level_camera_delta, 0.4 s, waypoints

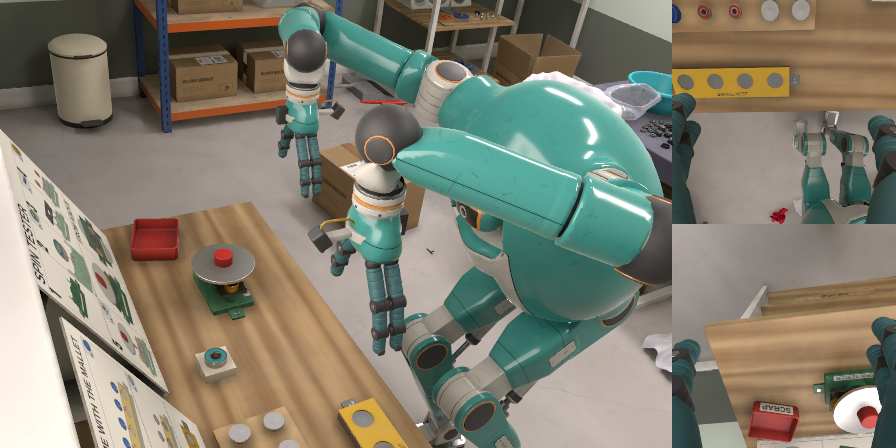R -10 642 1114, 0 100 0, 41 0 -91, 126, tips 0 -75 146, 12 74 147, -12 74 147. L 90 559 648, 0 100 0, -41 0 91, 126, tips 0 75 145, 12 -74 147, -12 -74 147. Base. Camera 797, 6 56 82, 99 -10 0

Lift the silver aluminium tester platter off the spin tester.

R501500500500500500500 L501500500 B579478522
